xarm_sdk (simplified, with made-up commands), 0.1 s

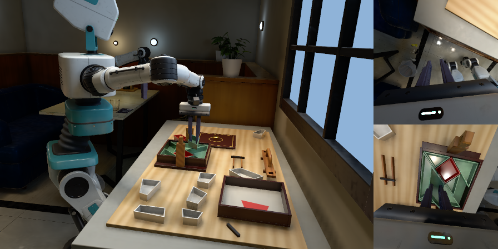R 434 -309 96, 1 -1 -100, -83 56 -1, 18. L 407 294 183, 1 0 -100, -5 -100 0, 28. Base. Camera -151 -1390 519, 43 86 -27, 90 -44 4
right.set_servo_cartesian([434.3, -309.1, 95.9, -179.5, -0.2, -124.2])
right.set_gripper_position(121)
left.set_servo_cartesian([407.1, 293.8, 183.1, -180.0, -0.3, -2.8])
left.set_gripper_position(186)
base.move(0.0, 0.0, 0.0)

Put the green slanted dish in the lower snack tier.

right.set_servo_cartesian([391.0, -267.5, 95.8, -179.9, 0.1, -125.3])
right.set_gripper_position(186)
left.set_servo_cartesian([407.2, 293.7, 183.1, -179.9, -0.3, -2.8])
